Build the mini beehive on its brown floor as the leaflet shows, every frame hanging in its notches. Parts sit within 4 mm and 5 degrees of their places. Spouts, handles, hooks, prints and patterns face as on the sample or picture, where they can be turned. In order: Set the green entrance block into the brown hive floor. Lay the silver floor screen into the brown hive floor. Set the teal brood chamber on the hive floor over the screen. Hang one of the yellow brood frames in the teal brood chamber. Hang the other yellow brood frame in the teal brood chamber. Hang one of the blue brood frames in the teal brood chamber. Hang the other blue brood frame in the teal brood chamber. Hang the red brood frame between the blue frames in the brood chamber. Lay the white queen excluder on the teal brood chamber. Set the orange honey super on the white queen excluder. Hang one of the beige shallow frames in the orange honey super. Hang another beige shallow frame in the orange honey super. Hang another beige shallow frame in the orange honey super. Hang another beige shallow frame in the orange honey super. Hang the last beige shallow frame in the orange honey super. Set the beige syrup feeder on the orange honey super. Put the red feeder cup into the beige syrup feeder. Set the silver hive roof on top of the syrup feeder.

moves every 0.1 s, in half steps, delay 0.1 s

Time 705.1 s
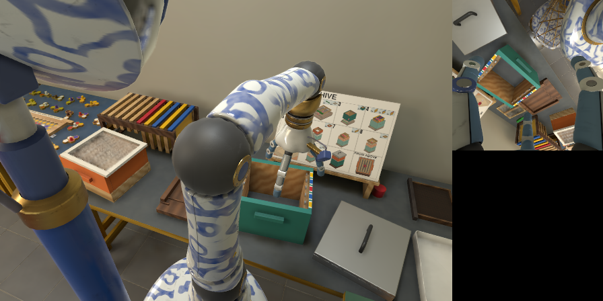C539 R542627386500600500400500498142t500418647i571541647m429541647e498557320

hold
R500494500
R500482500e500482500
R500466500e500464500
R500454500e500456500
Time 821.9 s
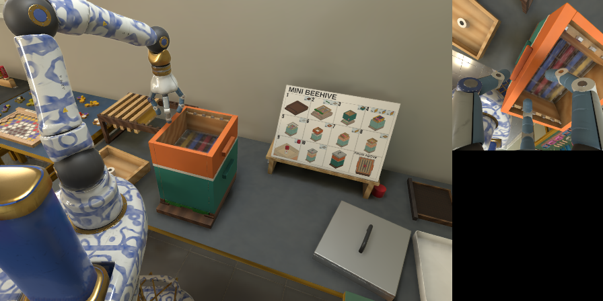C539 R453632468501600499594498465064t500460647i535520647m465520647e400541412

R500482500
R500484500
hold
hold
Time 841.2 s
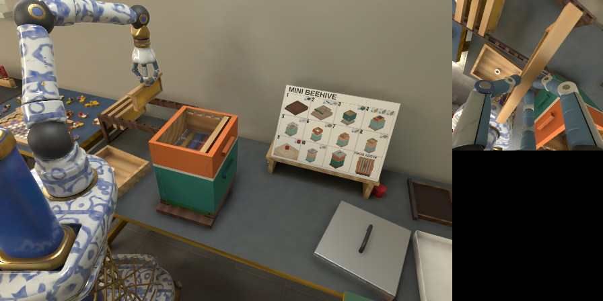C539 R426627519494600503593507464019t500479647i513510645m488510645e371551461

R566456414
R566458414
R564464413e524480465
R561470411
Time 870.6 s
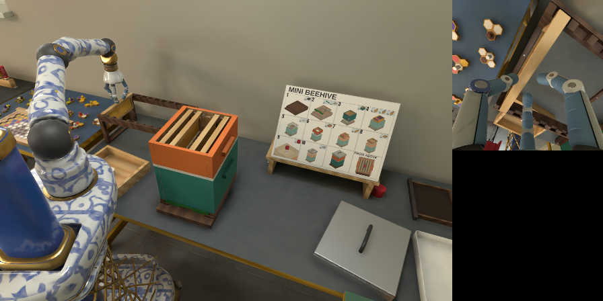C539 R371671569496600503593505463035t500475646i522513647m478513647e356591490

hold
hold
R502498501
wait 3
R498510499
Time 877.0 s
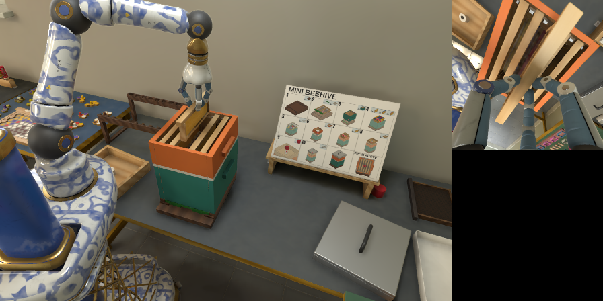C539 R478619458489599505593512466018t500479647i512510645m489509644e404548451

R499562502
R502580501
R501572498
R498550499
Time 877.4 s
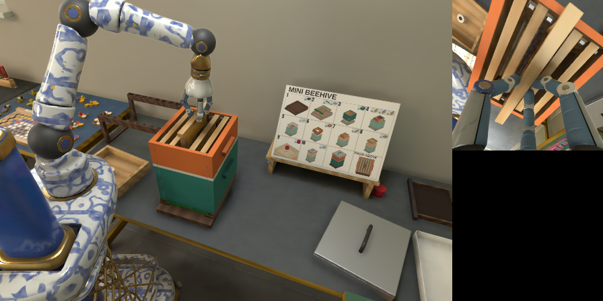C539 R478634459487599506593514466018t500479647i512510645m489509644e407551455

R498534499
R500526500t500507497i496496498m504496498
R502516501t500502499i499499499m501498499
R500506500t500499500i501500500m499500500
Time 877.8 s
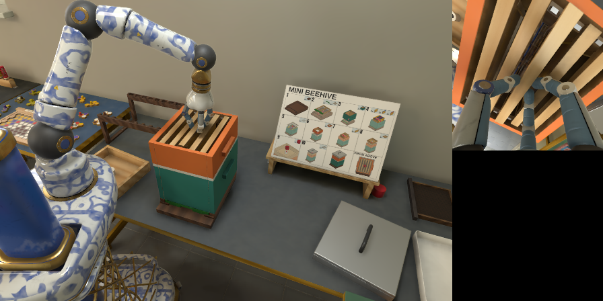C539 R478641458488599506593514466018t500478647i511510645m489510644e409553456

Rt500499500i502501500m499501500
Rt500499500i502501500m498501500
Rt500498499i503502500m497502500
hold
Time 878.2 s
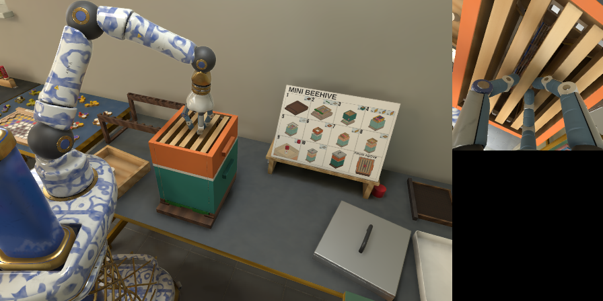C539 R478642459488599506593513466021t500476647i513510644m488510644e409553456

Ri503502501m497502501
Rt500499500m497502501
R501492498t500500501m497502501
R501480498t500501501i502502501
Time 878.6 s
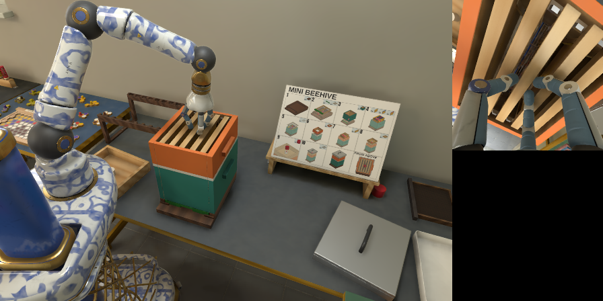C539 R478641458488599506593513466025t500474646i514511644m486511644e408553456

R500458500502500501500i502501500m497501500
R499438502t500501500i503500501m497500501
R500440500i504500501m496500501
R500456500m497500502
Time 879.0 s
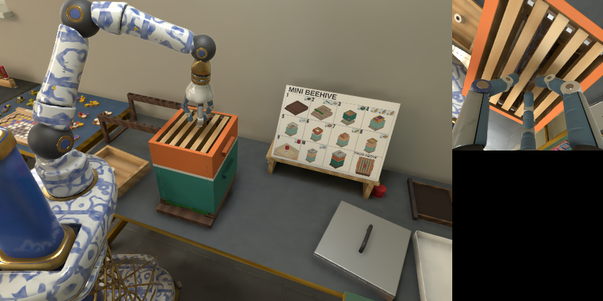C539 R478632458488599506593514466028t500475647i517512645m483512645e407550453

R500476500i503500501m497500501
Rm498500501
hold
hold
hold
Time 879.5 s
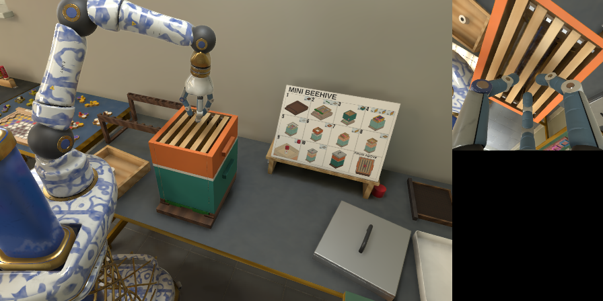C539 R478627458487599506593514466032t500476647i520512646m479512647e406549452

hold
hold
R499502502
hold
R500500500
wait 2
B497497500
B493492500
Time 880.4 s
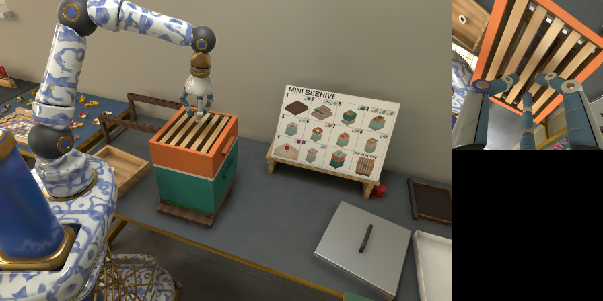C539 R478628458487599506593514466032t500476647i520512646m479512647e406549452

B488485500
B483480500
B478475500
B475471500
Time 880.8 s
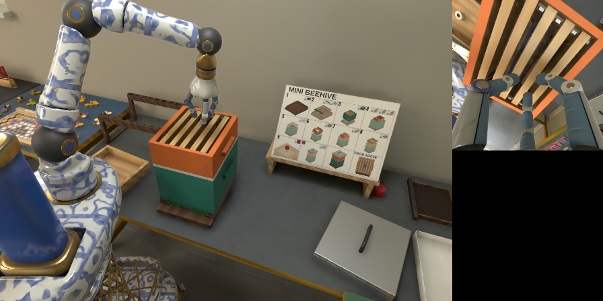C539 R483628454487599506593514466032t500476647i520512646m479512647e412549447

B472469500
B471468500
B471467500
B473468500
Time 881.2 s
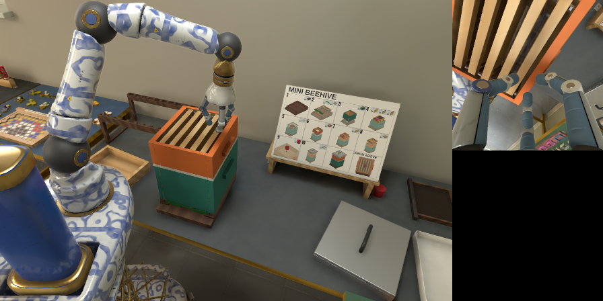C539 R497628442487599506593514466032t500476647i520512646m479512647e425549436

B475471499
B478475499
B482479500
B487484500
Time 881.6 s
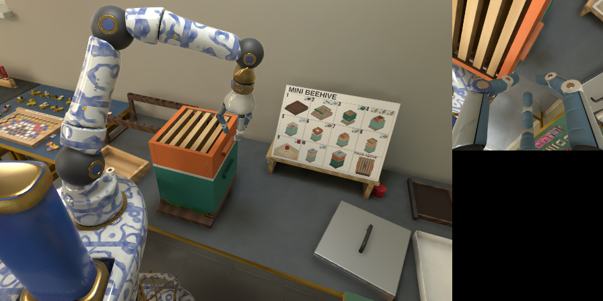C539 R511628430487599506593514466032t500476647i520512646m479512647e440549423

B492490500
hold
hold
hold
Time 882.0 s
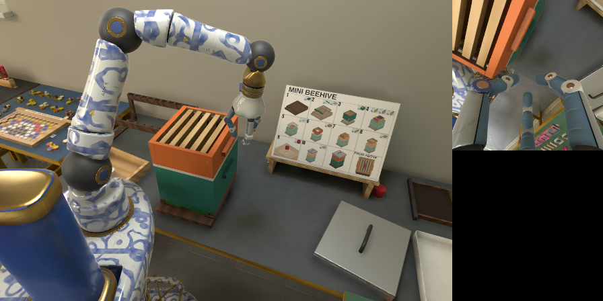C539 R514628427487599506593514466032t500476647i520512646m479512647e442549421

hold
hold
hold
R486500512i501501500m499501500
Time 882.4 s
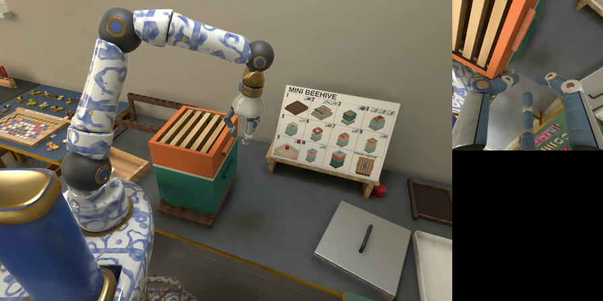C539 R514628428487599506593514466032t500476647i520512646m479512647e442549421

R468502526t500494500i506503500m494503500
R442504543
R422504559
R413502567500498497500
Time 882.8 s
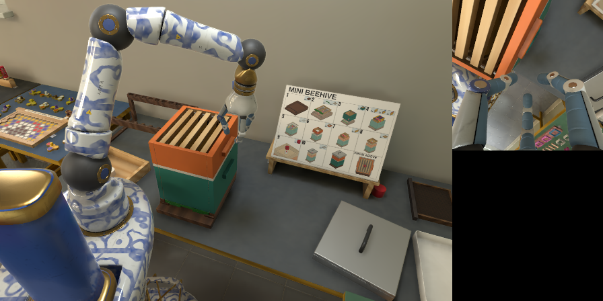C539 R507628433487599506593514466040t500471647i524514646m475514647e437547420

R411500568
R411498568498498499500
R412496566498498499500
R410492565
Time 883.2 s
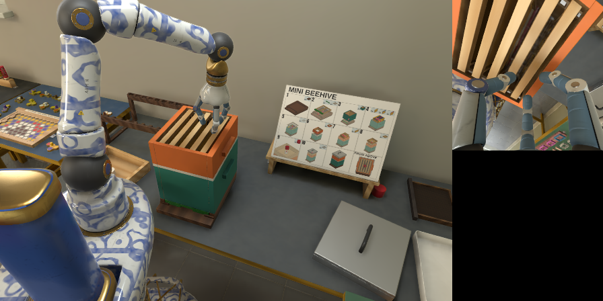C539 R486629449489599505594512467044t500470647i526515646m473515647e422541413

R407488562500498500500
R405486558500496500500
R403490557500498497500e473492477
R401502550500498497500
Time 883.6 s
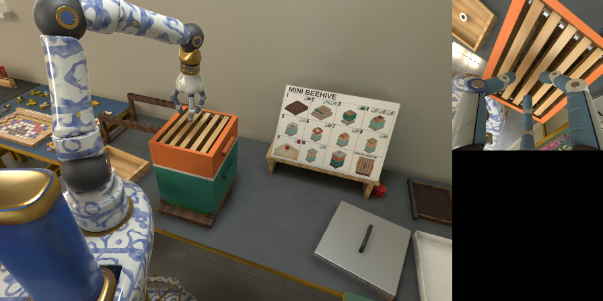C539 R467626463491599504594510469044t500470647i526515646m473515647e415539407

R399516546
R402530539500498500500
R403542531500498500500
R405552525500498500500
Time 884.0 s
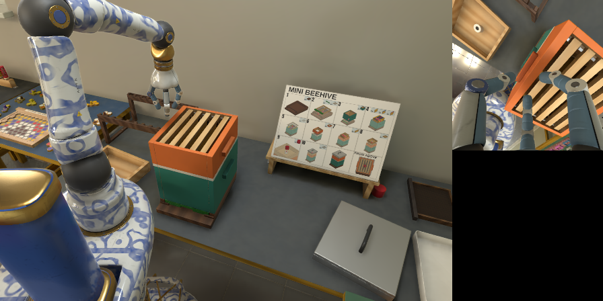C539 R448630471492600503595508470044t500470647i526515646m473515647e412539406

R410560522501498498500
R414566520500498497500
R414572517
R418574515500498500500
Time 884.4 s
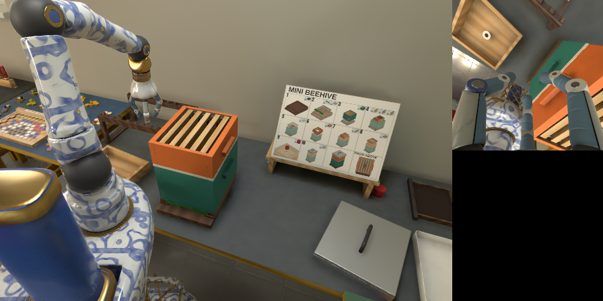C539 R427644477495600502596505471045t500470647i526515646m473515647e402542412

R420576512500498500500
R422578513501498498500e442532539
R423582512501498498500e442538539
R424582510501496498500
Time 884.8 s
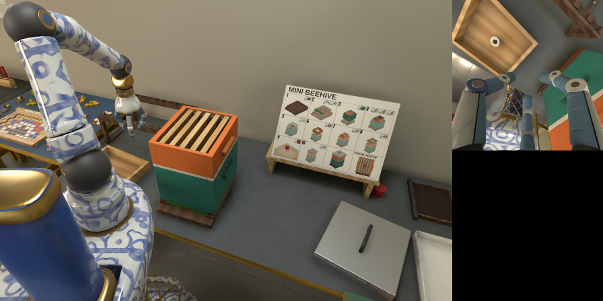C539 R412659480496600501596504472045t500470647i526515646m473515647e393546418

R429582511501498498500
R429584511500498497500
R429588511
R431588511500498500500
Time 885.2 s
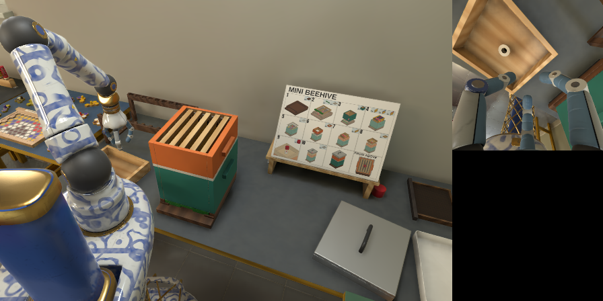C539 R394679482499600500597501474045t500470647i526515646m473515647e379559429

R436588509500498500500
R441586508
R452578506503498500500
R468562506
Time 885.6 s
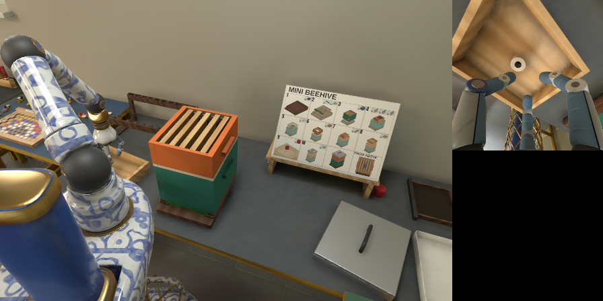C539 R382696484500600499597499475045t500470647i526515646m473515647e372570435

R482544504
R492522501
R499506502
hold
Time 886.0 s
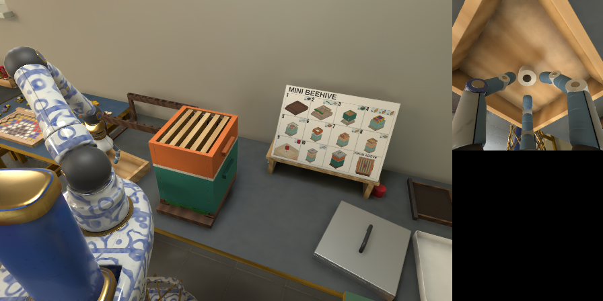C539 R378706485501600501597499475045t500470647i526515646m473515647e368577438

hold
R500508497497500500500
R501518496
R501526498
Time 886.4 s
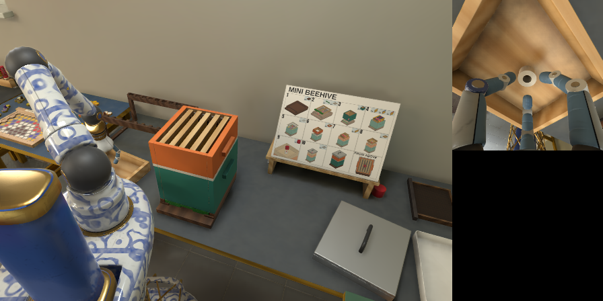C539 R378706485501600500597500476045t500470647i526515646m473515647e369577439

R500528500
R500530500
R500528500t500504500i498499500m503499500
R501520498t500509500i493496500m507496500
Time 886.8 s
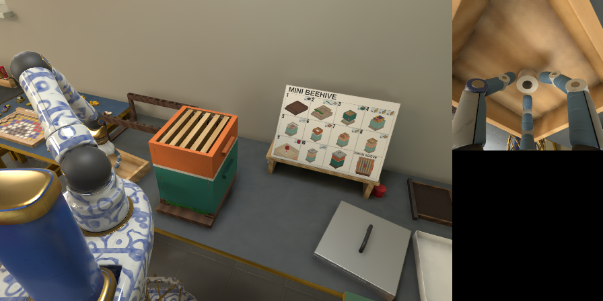C539 R378712484501600499597499476045t500470647i526515646m473515647e368581442

R500508500t500504500i497499500m503499500
R500502500t500507498i491495497m509495497
Rt500513493i483490491m517490491
Rt500514494i483490492
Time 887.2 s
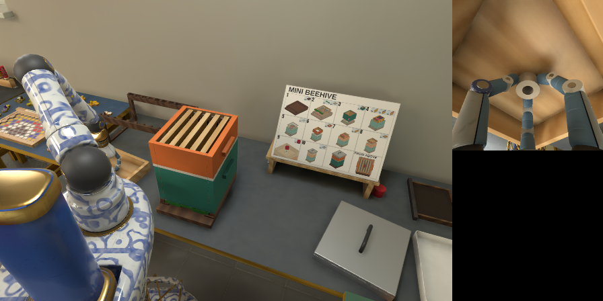C539 R378715484501600500597499476032t500476646i521512646m479512646e369583443

Rt500514494i483490492m517490491
Rt500514494i482490491m518489491
hold
hold
R500496500
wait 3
R501484498t500515493i481489490m520489490
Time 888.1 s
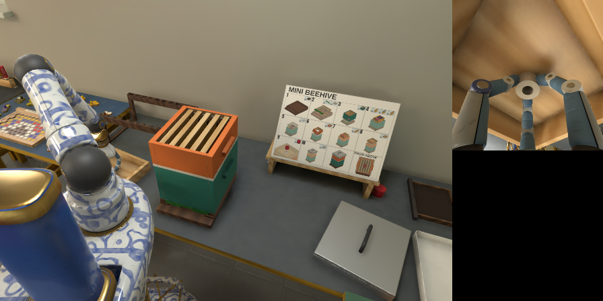C539 R378715484501600500597499476030t500477646i520512645m480511645e369583443

R501466498501498498500t500516493i481488489m520489489
R501438498503490500500i480488489m521489489
R503414500500484500500t500518492i478487488m522487488
R504398498500480500500t500520490i476486485m525486485
